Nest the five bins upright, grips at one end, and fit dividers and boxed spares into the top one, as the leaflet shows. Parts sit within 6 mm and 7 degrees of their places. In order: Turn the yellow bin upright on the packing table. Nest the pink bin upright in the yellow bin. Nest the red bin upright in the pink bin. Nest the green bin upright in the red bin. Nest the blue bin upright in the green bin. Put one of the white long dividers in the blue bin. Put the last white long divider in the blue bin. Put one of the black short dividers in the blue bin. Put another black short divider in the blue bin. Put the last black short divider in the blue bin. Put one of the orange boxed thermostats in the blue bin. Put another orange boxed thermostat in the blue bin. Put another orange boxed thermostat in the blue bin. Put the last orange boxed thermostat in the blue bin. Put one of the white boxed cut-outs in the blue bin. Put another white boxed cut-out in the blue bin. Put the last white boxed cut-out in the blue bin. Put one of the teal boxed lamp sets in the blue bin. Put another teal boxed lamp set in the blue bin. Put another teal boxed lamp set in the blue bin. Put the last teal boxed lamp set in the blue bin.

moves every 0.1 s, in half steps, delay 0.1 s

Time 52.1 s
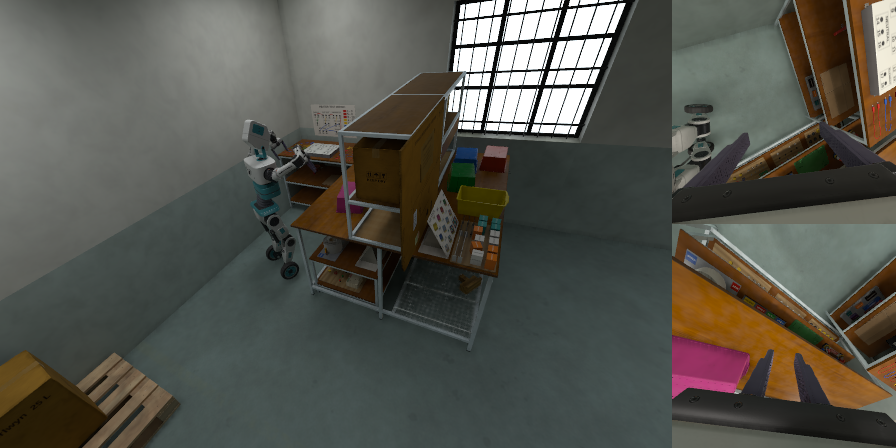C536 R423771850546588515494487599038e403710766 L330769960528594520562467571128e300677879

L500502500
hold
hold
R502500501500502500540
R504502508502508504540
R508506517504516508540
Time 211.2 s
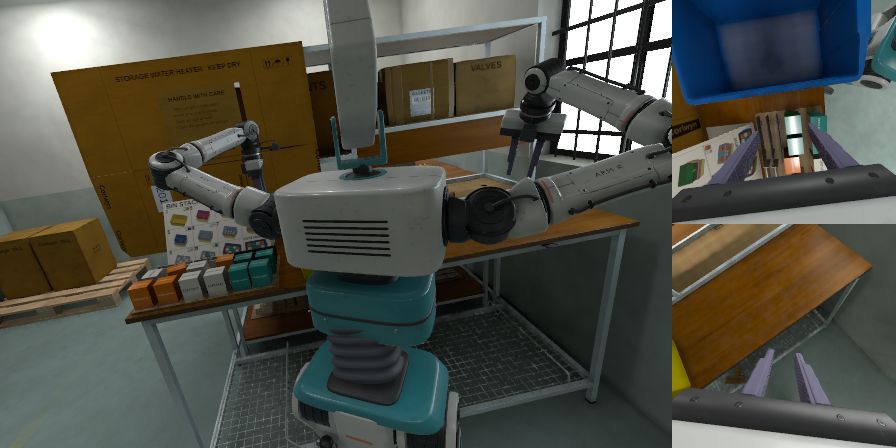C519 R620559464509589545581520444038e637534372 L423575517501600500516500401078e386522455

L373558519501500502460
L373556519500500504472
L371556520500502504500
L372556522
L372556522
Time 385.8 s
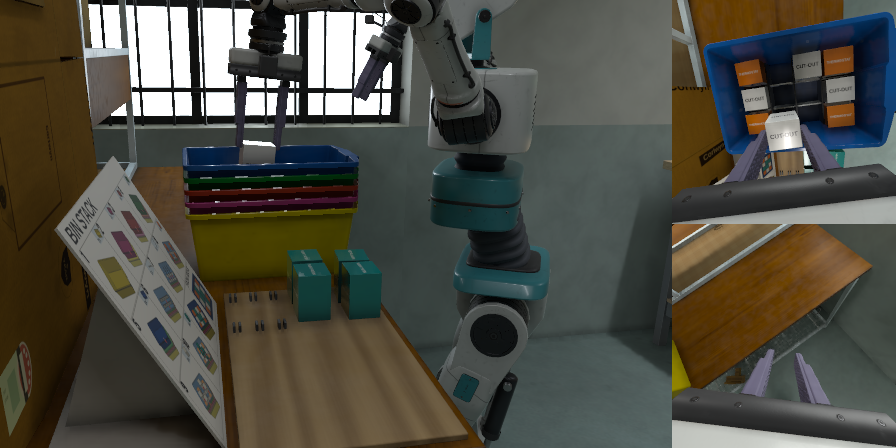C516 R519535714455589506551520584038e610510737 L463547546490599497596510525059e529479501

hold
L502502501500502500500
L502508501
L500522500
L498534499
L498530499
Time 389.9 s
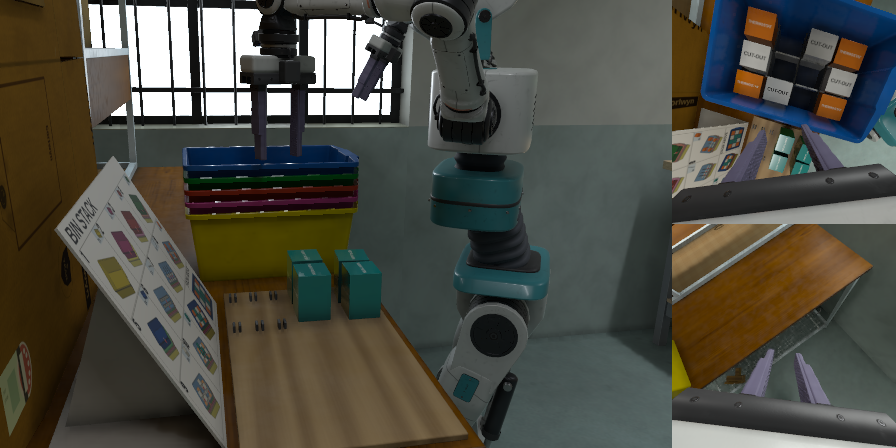C516 R519535714455589506551520584038e610510737 L476549529499600500574500568064e541486490

L533596444498412499500e547508484
L525602457498422499500e530496497
L519592467499434498500e515494502
L515576475499446498500
L511556482498460501500
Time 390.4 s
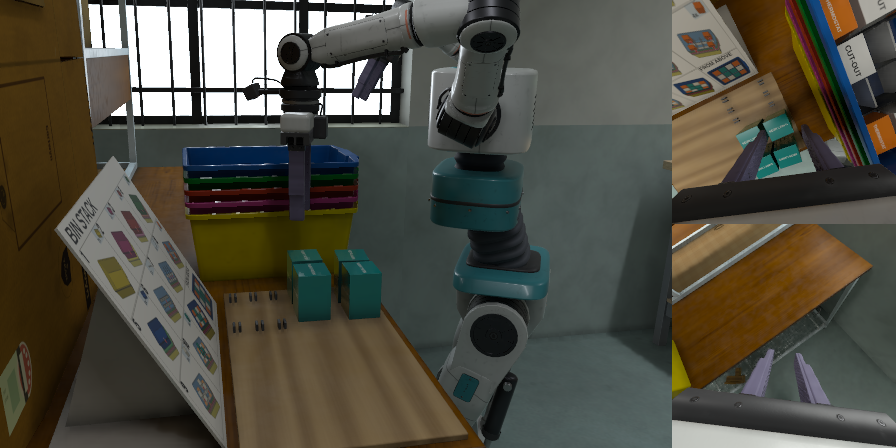C516 R519535714455589506551520584038e610510737 L485573514500600501503499600064e553489484

L507536488498472501500
L506520492500484500500
hold
hold
hold
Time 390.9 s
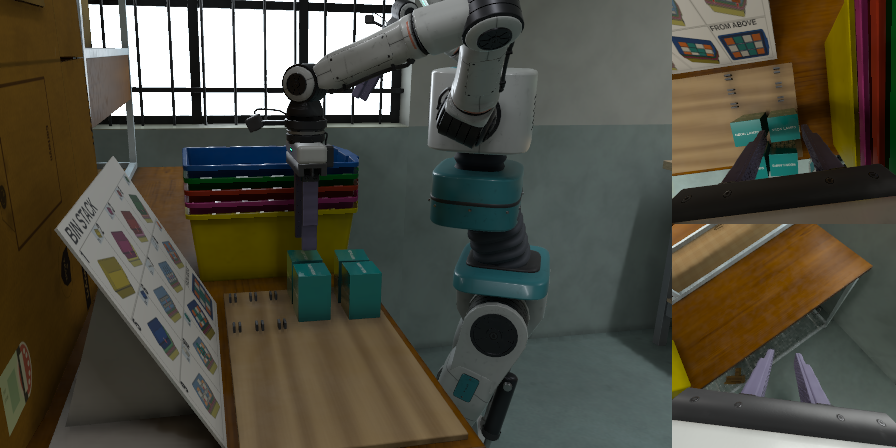C516 R519535714455589506551520584038e610510737 L488582511500600500480500598064e553488485

L498516501498500501500
L498532499
L498534499
L498528501
L501518502500502500500
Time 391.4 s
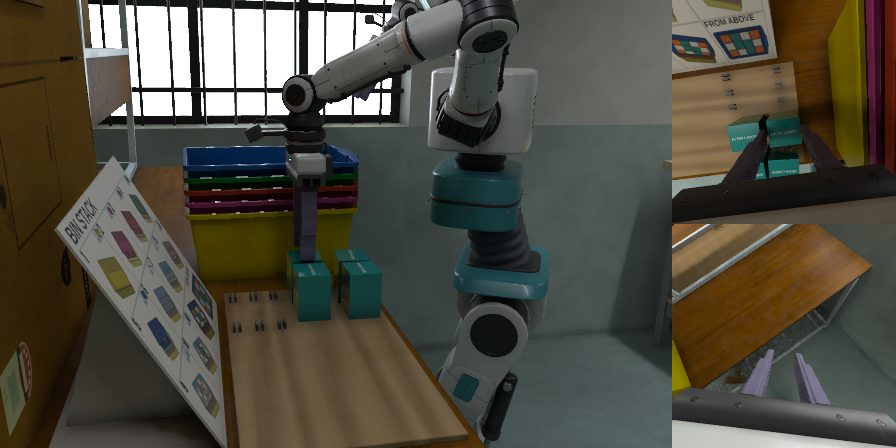C516 R519535714455589506551520584038e610510737 L487587510500600500480500598064e551490484

L500506500500502500494
hold
hold
hold
L500500500500500500494
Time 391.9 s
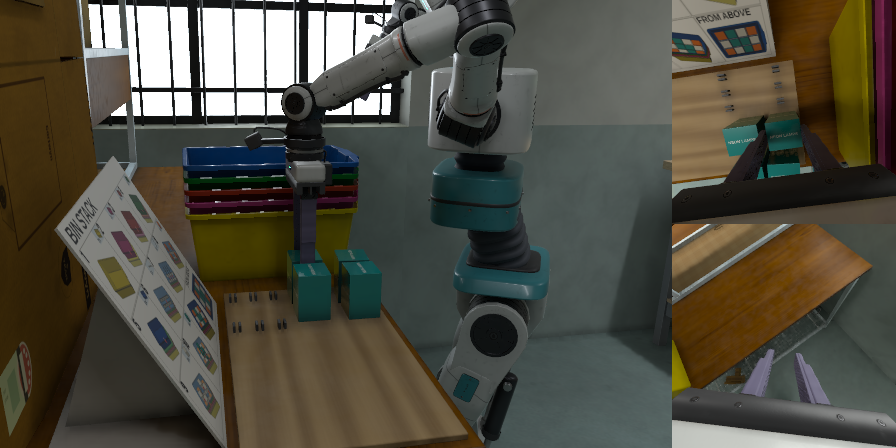C516 R519535714455589506551520584038e610510737 L487590511500600500480500598060e550490484

hold
L500496500500500500494
L500478500
L500456500
L500428500
L500406500500502500500
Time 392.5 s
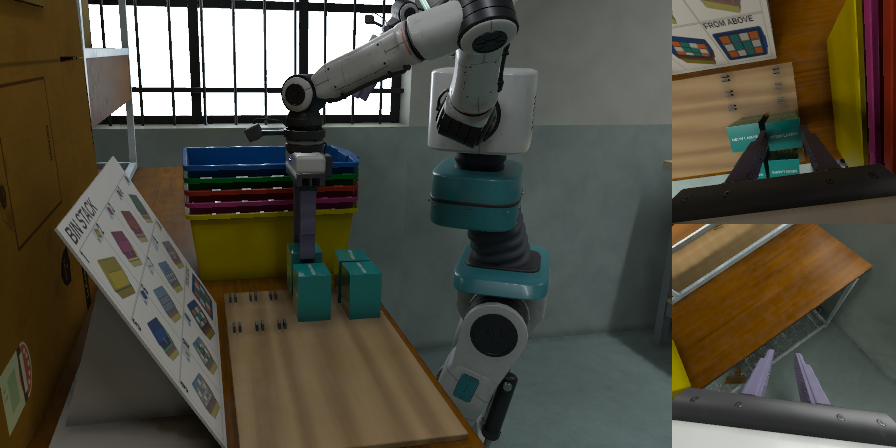C516 R519535714455589506551520584038e610510737 L487585511500600500481500598059e552489485

L499394504500510500500
L497386511498522501500
L493376519496538501500
L489370526496550501500
L485376540496558501500
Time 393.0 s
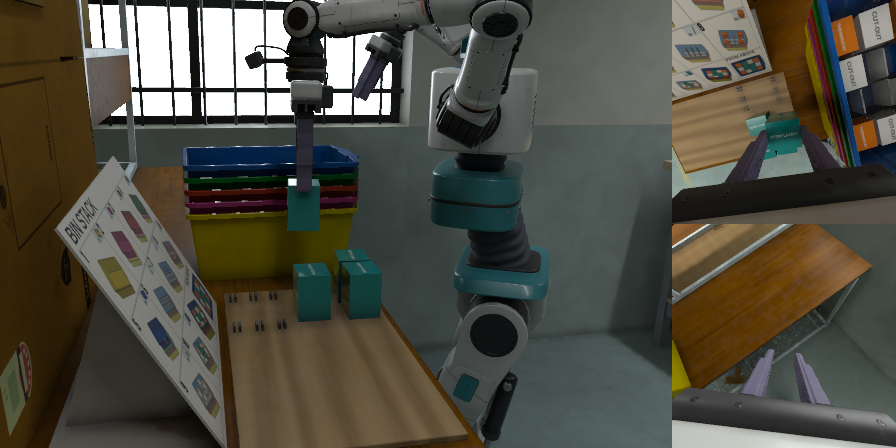C516 R519535714455589506551520584038e610510737 L486554513498600498498502600059e558483488

L478392559496564501500
L467434591496566501500e447462545
L454476620496566501500e426470547
L450498634497566503500e411486545
L450502634499564502500e405498547
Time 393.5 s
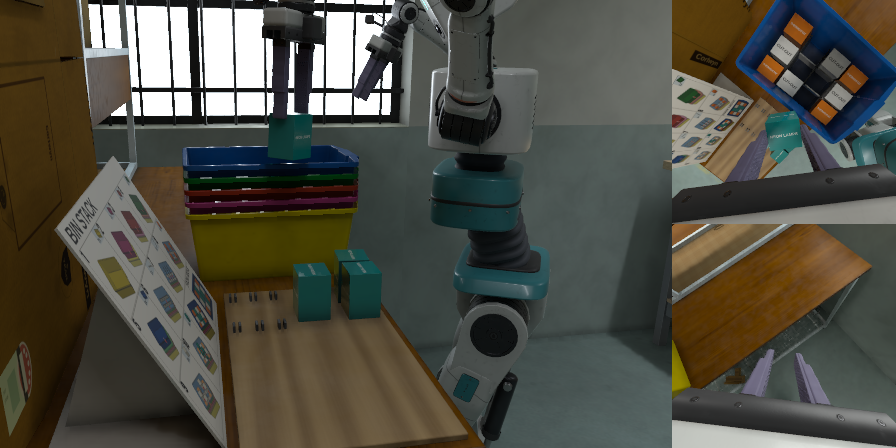C516 R519535714455589506551520584038e609510737 L479531534495600495555507583059e545475498

L450502632499564502500e404504556
L450506632499564502500e404510562
L453512621499558502500e412518562
L454522599501548502500e424526554
L456548557501530502500e442536528
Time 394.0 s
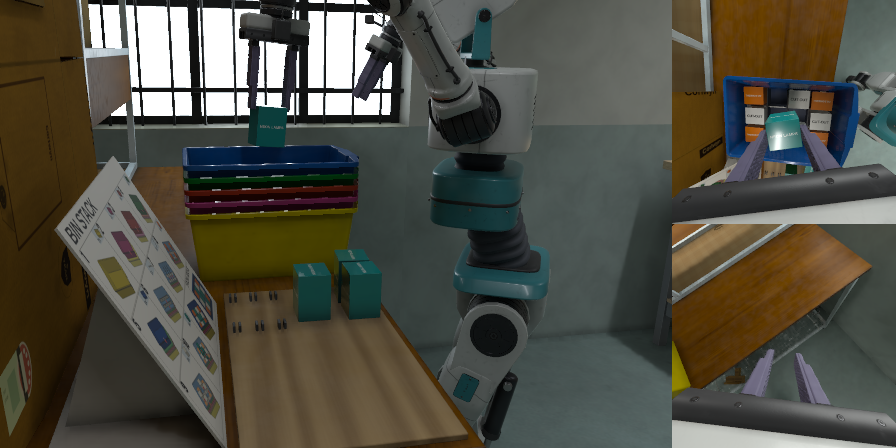C516 R519535714455589506551520584038e610510737 L466532570491600495592510537059e519476515

L460570520501512502500e459534504
L470564503502504501500e475526495
L480544497
L491522498
hold
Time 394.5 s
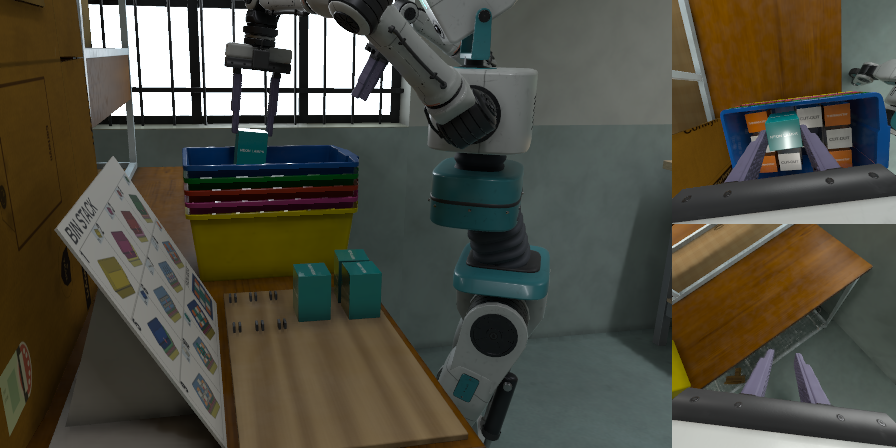C516 R519535714455589506551520584038e610510737 L457546577490599497597510524059e509483519

hold
L498510499
L497520497502500501500
L495530497
L496534499
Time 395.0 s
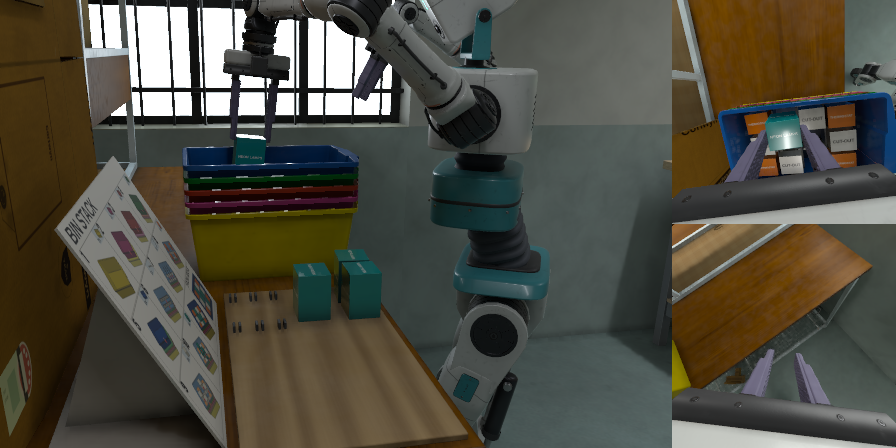C516 R519535714455589506551520584038e610510737 L456549577489599498597511524059e509484518

L496530501
L498522501
L502516499
L504514501
L507512502
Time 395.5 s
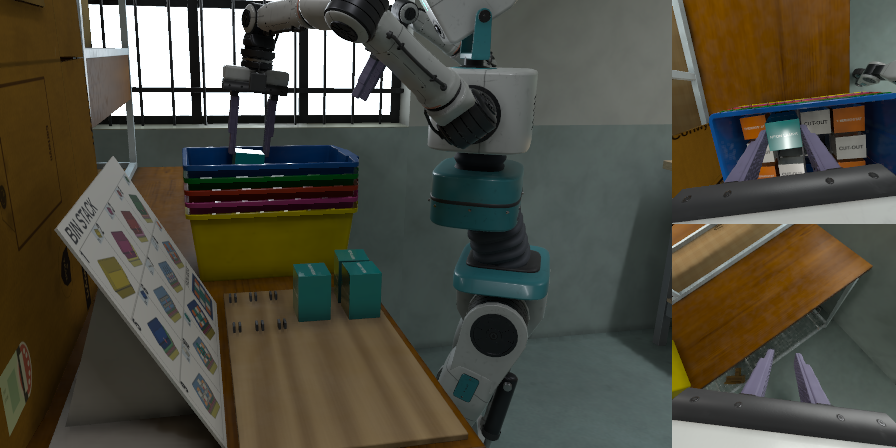C516 R519535714455589506551520584038e610510737 L456556577489599498597511524059e507486517

L504512501499498498500
L495518497502498493500
L491526497503500489500
L491528497503500489500
L493526498503500491500
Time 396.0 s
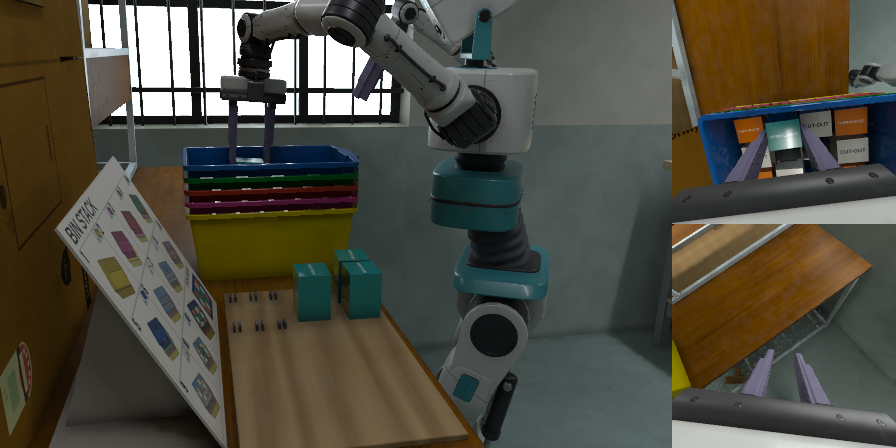C516 R519535714455589506551520584038e610510737 L455561576494600499597506525059e505488518

L498522499
L500520500499500498500
L501512502499500498500
hold
hold
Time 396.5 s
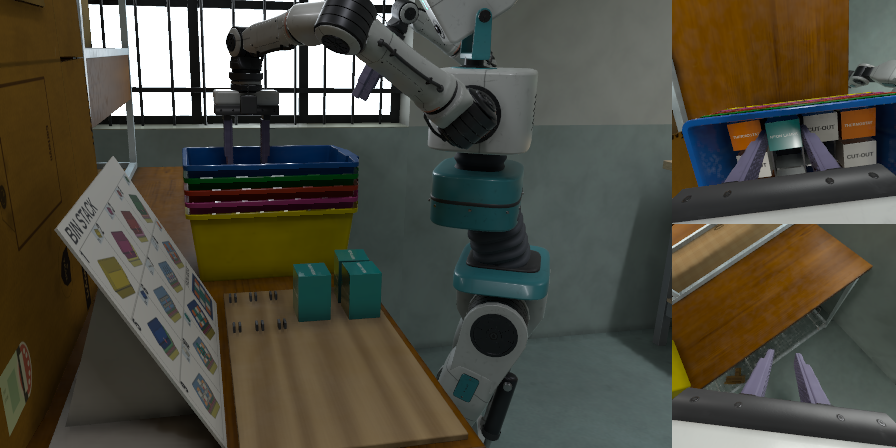C516 R519535714455589506551520584038e610510737 L455567576499600500597500525059e503491519

hold
L500500500500500500510
L500500500500500500505
hold
hold
hold
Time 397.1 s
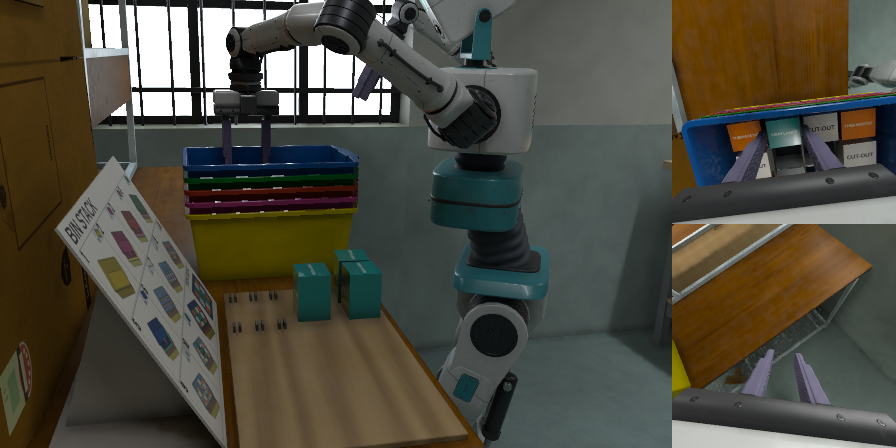C516 R519535714455589506551520584038e610510737 L455567576500600501597500525064e503491519

hold
L502490499
L502470499e504496499
L510444499e510488497
L525420499e521476494
L546424474500502500504
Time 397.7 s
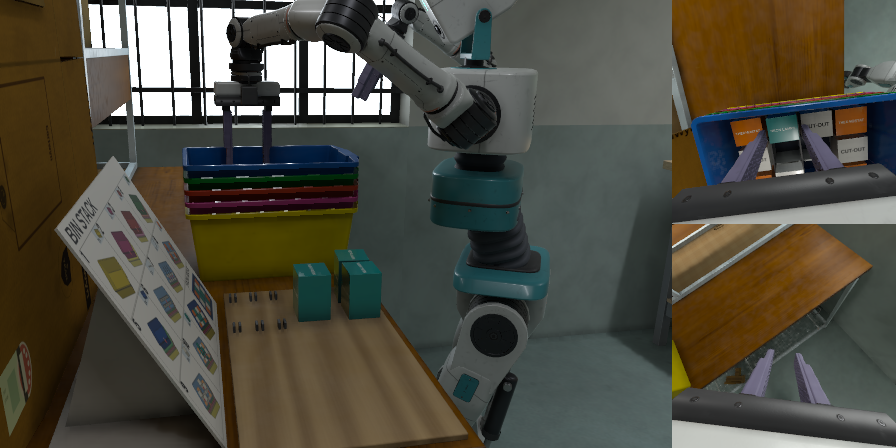C516 R519535714455589506551520584038e610510737 L456560576500600501597500525064e504489518

L571454431500504500500
L584482396499506498500
L587496384499506498500
L587504384499506498500e564582393
L587506384497506497500e559608403
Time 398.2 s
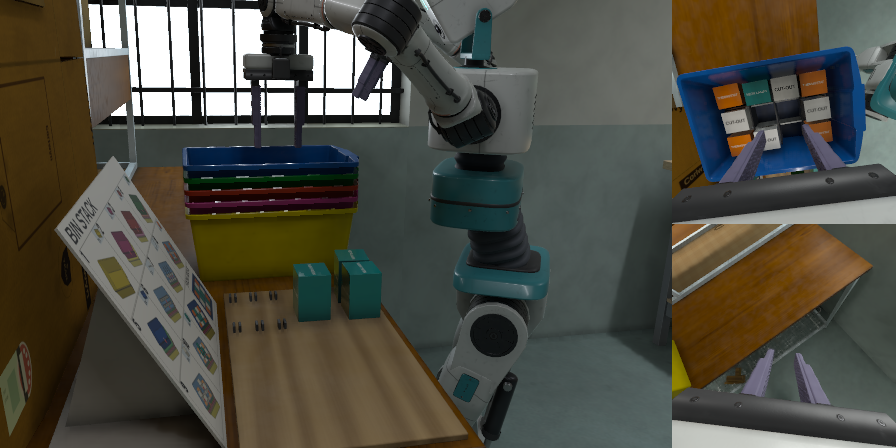C516 R519535714455589506551520584038e610510737 L474548556499600501598501521068e520493496

L568510407497504497500
L537512449
L517510478
L511510486
L511510486498502499500
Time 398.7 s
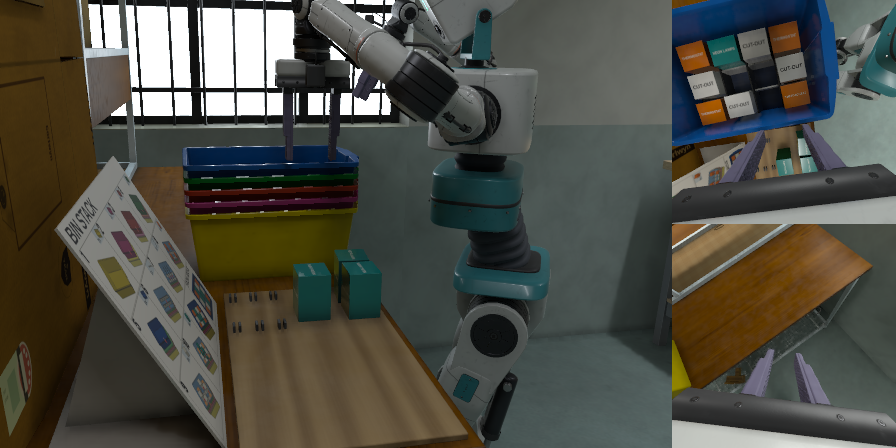C516 R519535714455589506551520584038e610510737 L489550536499600501598501518068e530514480

L510510484
L510510484
L511510486e510516493
L511510486e518508490
L511508486500502500500e517506493
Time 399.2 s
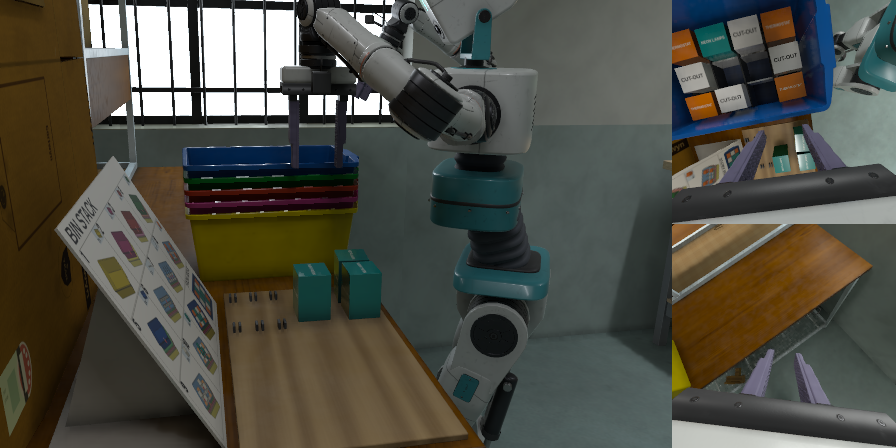C516 R519535714455589506551520584038e609510737 L492553532500600500599500517068e532520478

L511508486e519504492
L511508486e517506493
L511508486e521504492
L510510484e525498493
L511514482498502501500e535488492
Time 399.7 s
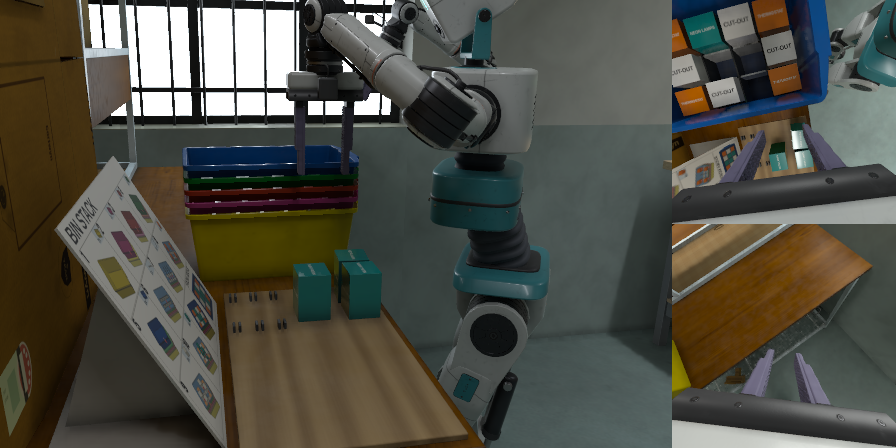C516 R519535714455589506551520584038e610510737 L495556529500600501599500516068e537522476

L519534473e576462488
L528556462500502500500
L534564459502504499500
L533570457500504500500e594460507
L532576455500504500500
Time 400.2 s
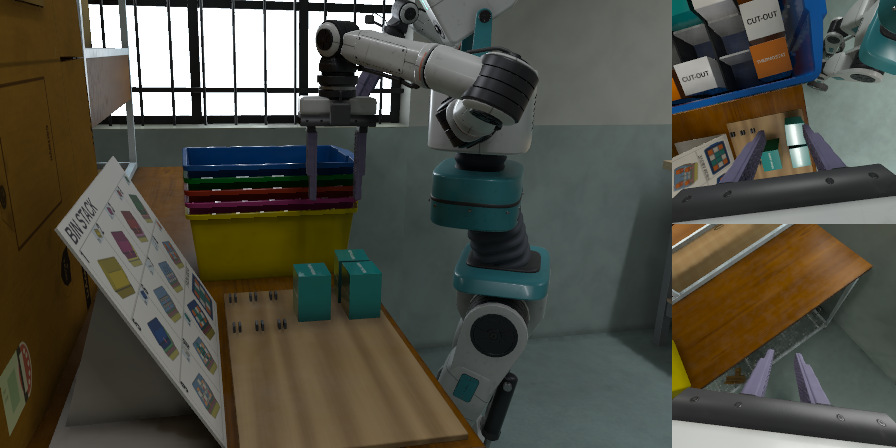C516 R519535714455589506551520584038e610510737 L501567520500600500599500514068e558513474

L530566460
L521546473500502500500
L512526484
hold
hold
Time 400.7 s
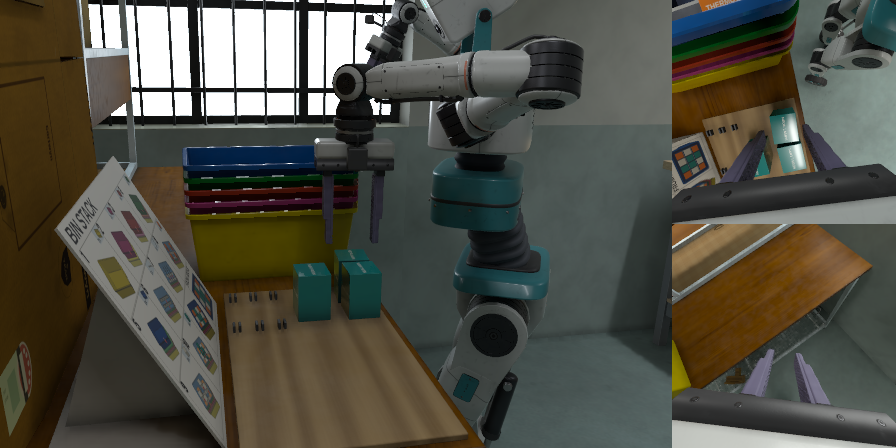C516 R519535714455589506551520584038e610510737 L508582511500600501599500511068e574508476

L501502502
L501516502
L499528502498498499500
L499532502
L501530502
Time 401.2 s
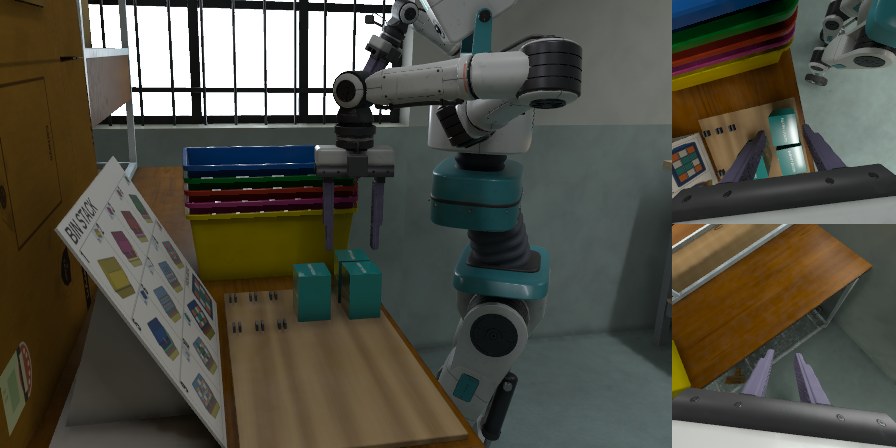C516 R519535714455589506551520584038e610510737 L508586512500600500599500512068e572508476

L502518499
L500504500500500500494
L500500500
hold
L500500500500500500494
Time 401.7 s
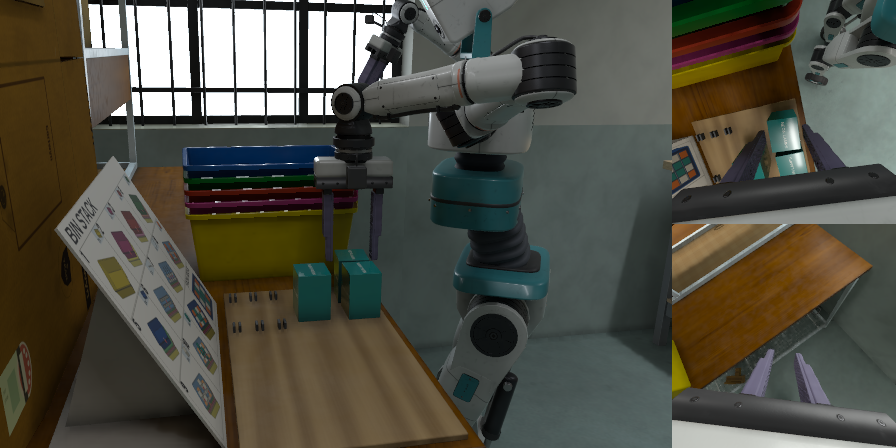C516 R519535714455589506551520584038e610510737 L508590512500600499599500512062e571508475

hold
L500500500500500500494
hold
L500500500500500500494
hold
L500500500500500500494
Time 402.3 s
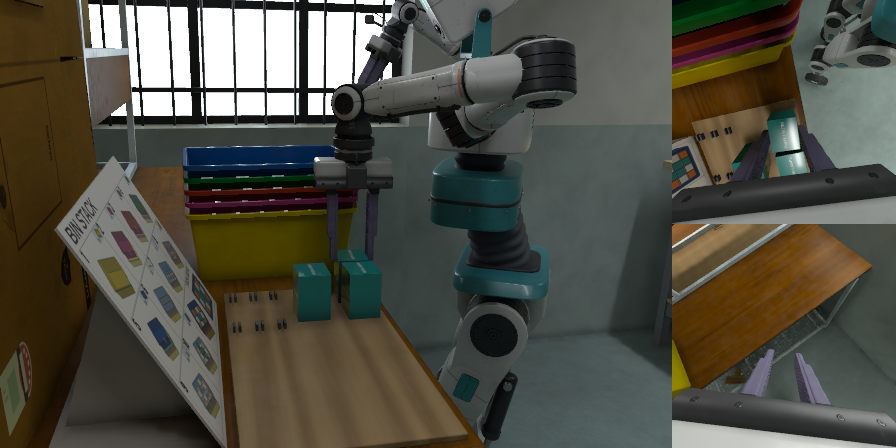C516 R519535714455589506551520584038e610510737 L508590512500600499599500512051e571508475

L500496500
L500480500
L500460500
L500436500
L498414501500498500500
L495404506502490499500
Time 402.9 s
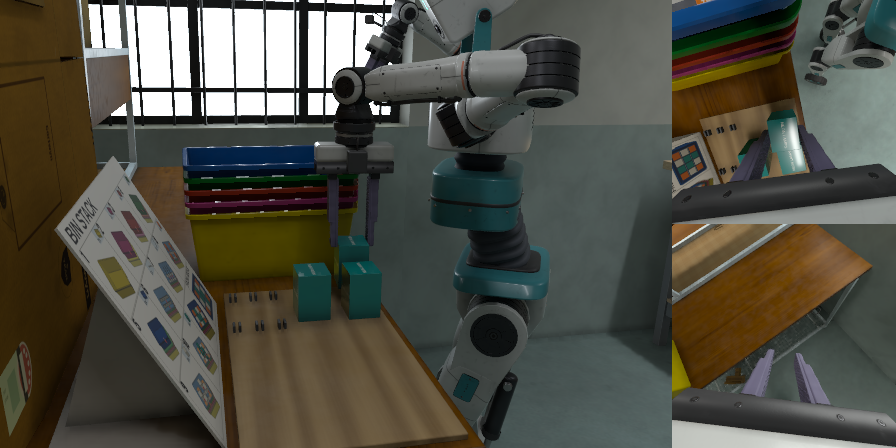C516 R519535714455589506551520584038e610510737 L508581512500600499599500512051e573508476

L489400514502478501500
L479396527501458502500
L470390538503440503500
L464386542505430503500e450444521
L461388545505426503500e473404548
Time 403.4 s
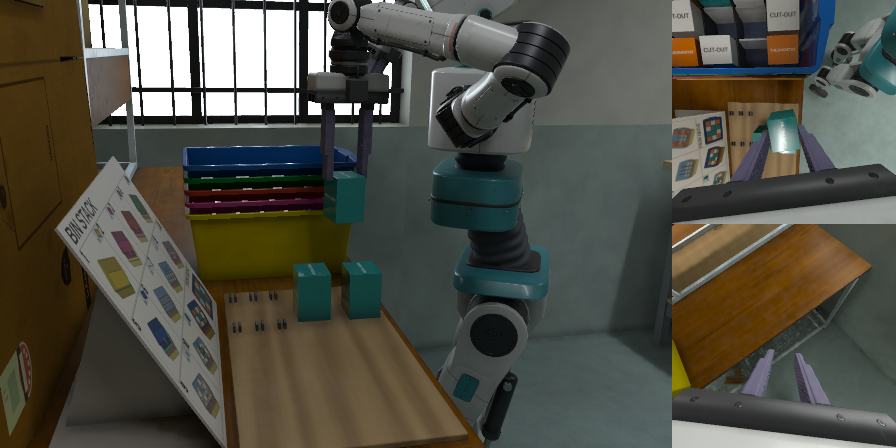C516 R519535714455589506551520584038e610510737 L503552517498600500591502542051e565503477

L448410564504422505500e477382571
L431438585504420507500e456398576
L418472597504424507500e425434564
L413494601504426507500e406460557
L413502601506426507500e401474561
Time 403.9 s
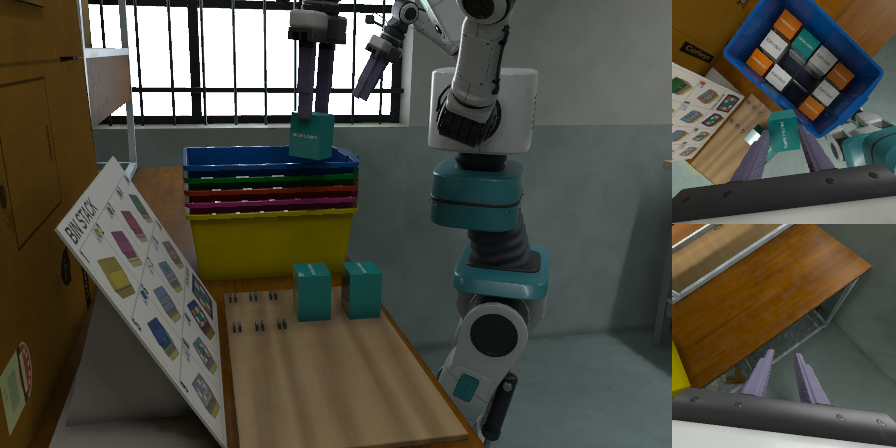C516 R519535714455589506551520584038e610510737 L487531537494600499540503592051e552477494

L417504598506430507500e404484564
L425512585506440505500e412498555
L434526566504452505500e422512540
L448550534504472505500e437530513
L461566508503488503500e448544488
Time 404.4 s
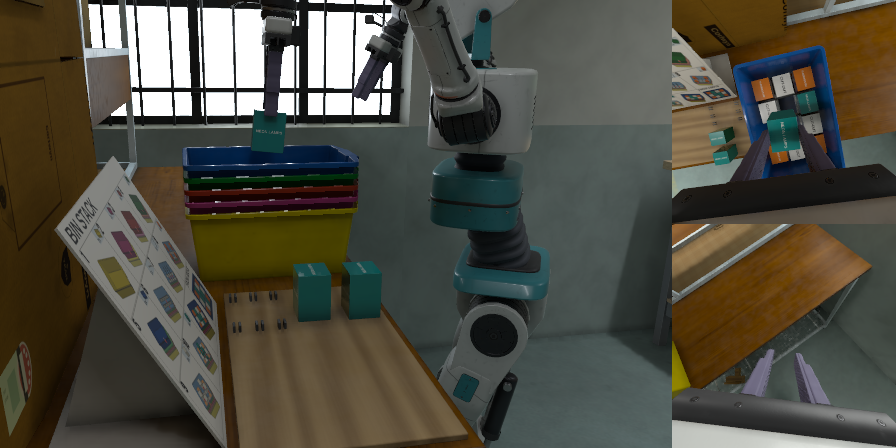C516 R519535714455589506551520584038e610510737 L467534561491600497481502598051e527474511

L474560497e461542480
L482542497e478526488
L491520498
L498506501
hold
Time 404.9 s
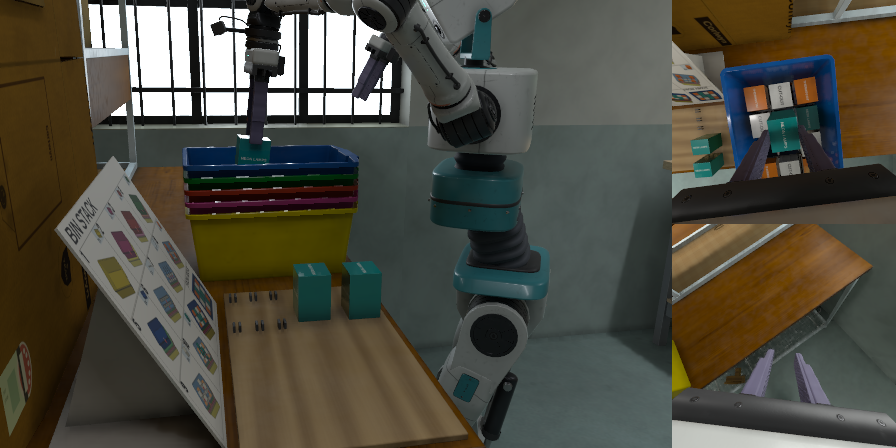C516 R519535714455589506551520584038e610510737 L460546562490599498476500597051e518482508

hold
L499508498
L501516498
L499528498
L496534499
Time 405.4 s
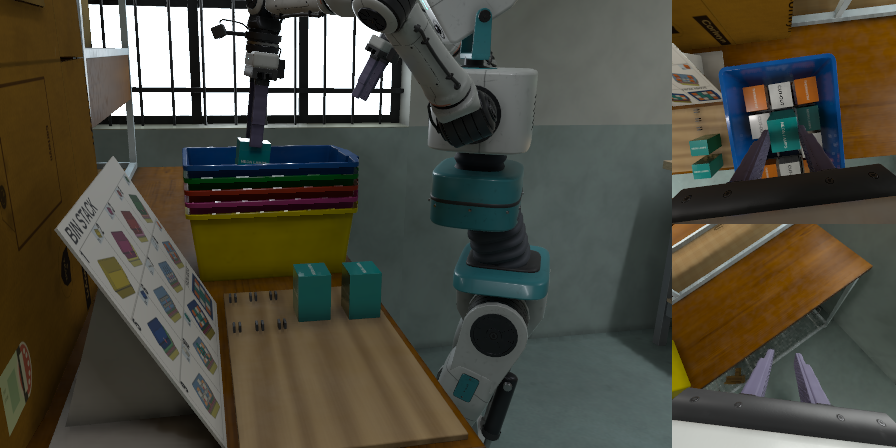C516 R519535714455589506551520584038e610510737 L460548561490599497476500597051e518482508

L496530499
L498522499
L504516499
L506512500
L504510501
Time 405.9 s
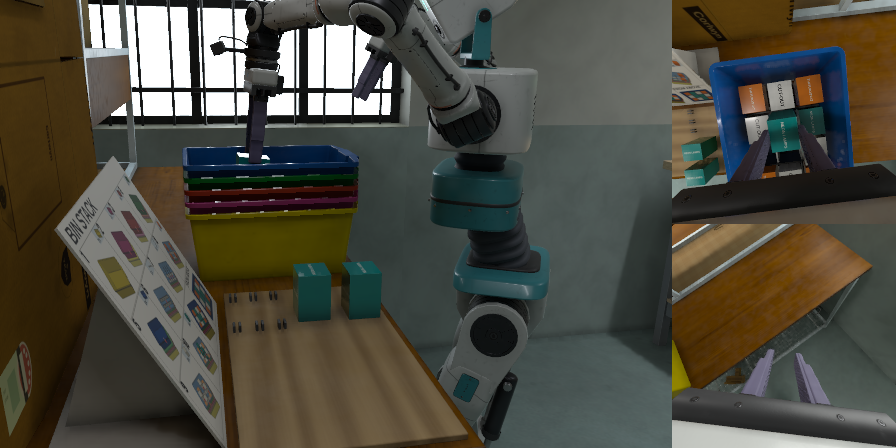C516 R519535714455589506551520584038e610510737 L460556561490599497476500597051e517484507

L502512501499500498500
L496520499502500493500
L489526499503500489500
L491528498503500489500
L494528500502500491500
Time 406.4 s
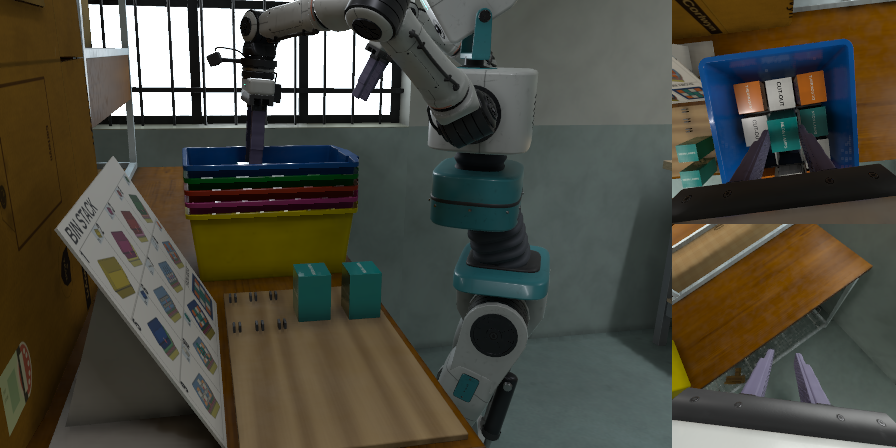C516 R519535714455589506551520584038e610510737 L459561561495600499476500597051e514486508

L496524499501500496500
L500520500501500498500
L501512502
L500504500
hold
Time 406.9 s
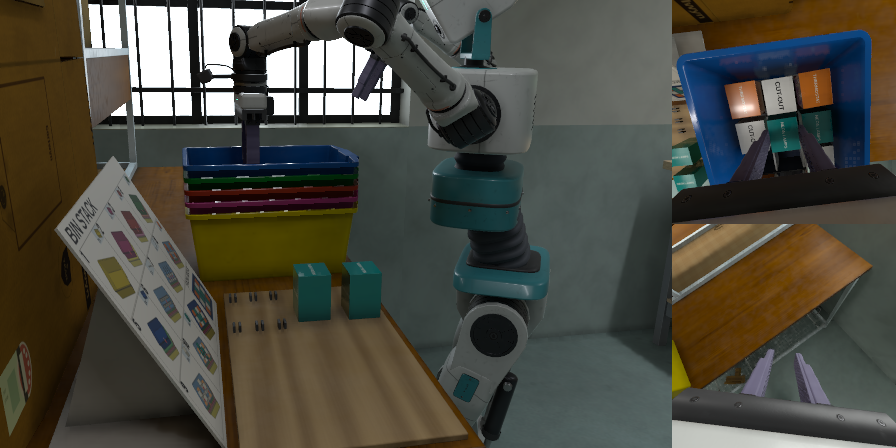C516 R519535714455589506551520584038e610510737 L458567561500600500476500597051e511488509

hold
L500500500500500500510
L500500500500500500505
hold
hold
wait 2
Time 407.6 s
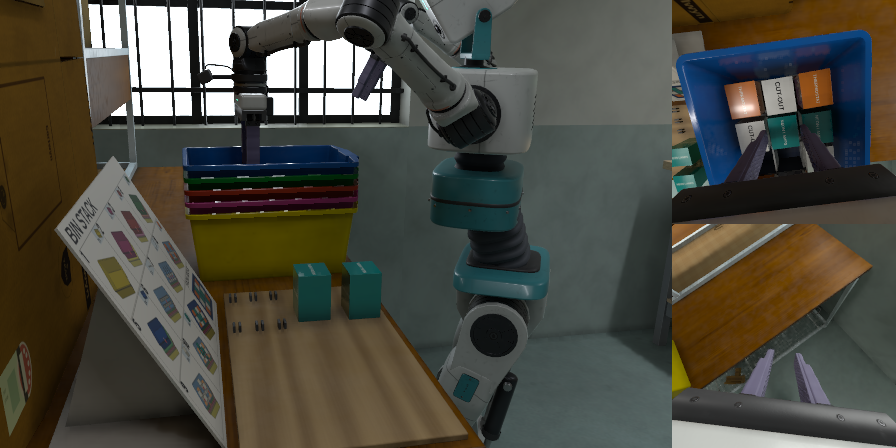C516 R519535714455589506551520584038e610510737 L458567561500600500476500597056e511488509

L500490500e499504498
L502470499
L510444499500502500512
L523418499500504500500
L538424472500518500500
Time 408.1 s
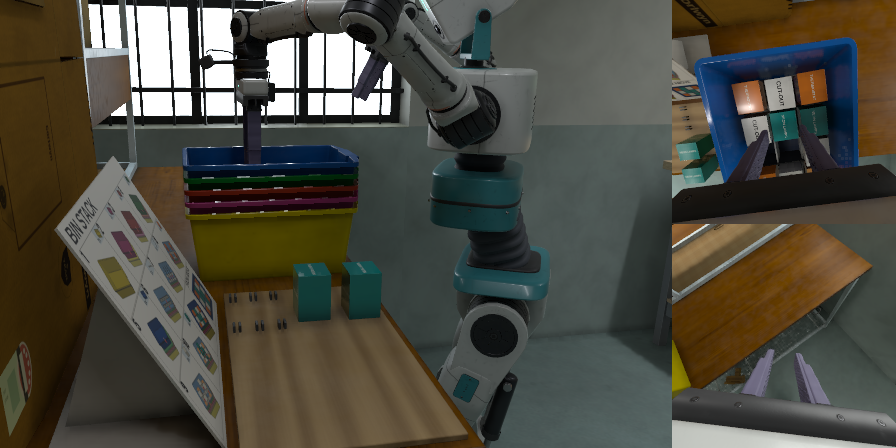C516 R519535714455589506551520584038e609510737 L460557561500600500477500597056e513487508

L548456423499542498500
L553484384499560498500e550564402
L553496369499570498500e553594397
L546504388498560499500
L531506428498540499500
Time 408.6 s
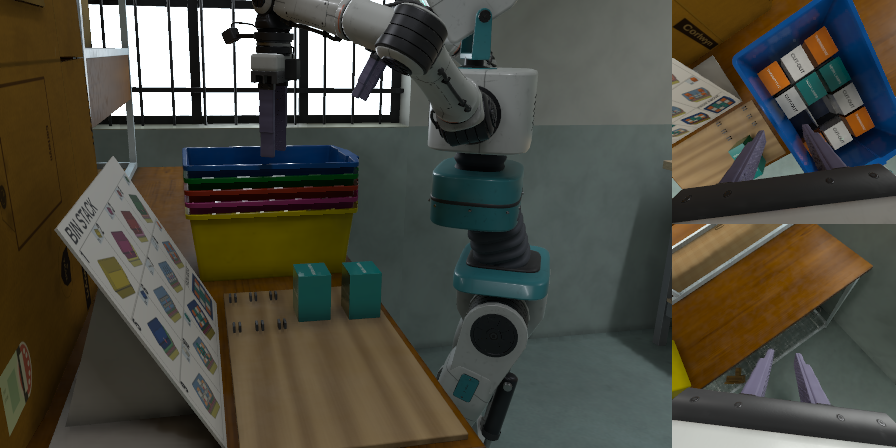C516 R519535714455589506551520584038e610510737 L473548536499600501524499597068e526498489

L518506455498526499500
L516506462497522497500
L516506462498520499500
L516506462498520499500
L516504462498522499500e517522487
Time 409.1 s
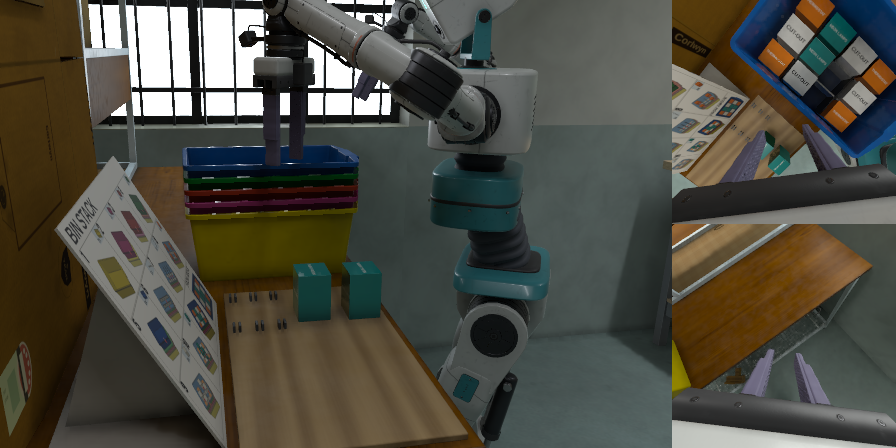C516 R519535714455589506551520584038e610510737 L478550523499600500548500588068e531513480

L514508464498520501500e529512485
L514514469500520500500e528512488
L510522472499522498500e524514489
L510524472498520499500e524508491
L512522471498520501500e537492491
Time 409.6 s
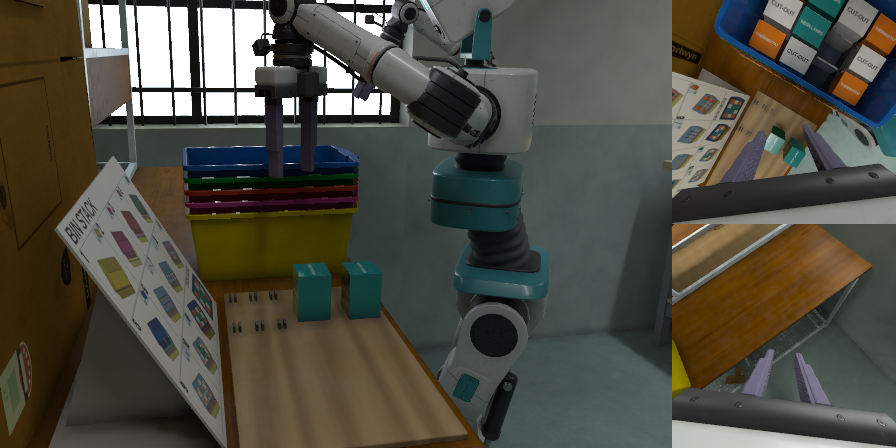C516 R519535714455589506551520584038e610510737 L482553514500600500565500576068e537519476

L512522471500520500500e552474491
L512524471499520498500e551464495
L512528471500522500500e550462500
L517554457500538500500e566454503
L525584443500554500500e570468502
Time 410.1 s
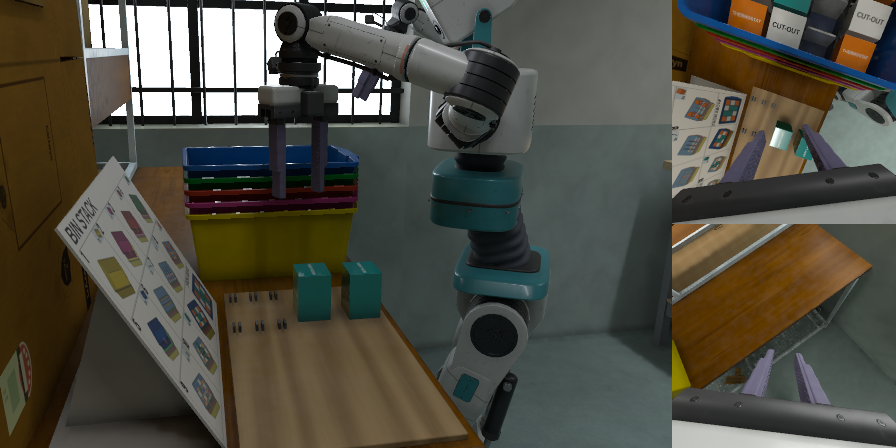C516 R519535714455589506551520584038e610510737 L485561506500600500580500560068e550512475

L525586443500552500500e556488500
L519572453500544500500
L513552467498532501500
L509534481498520501500
L505516488500510500500
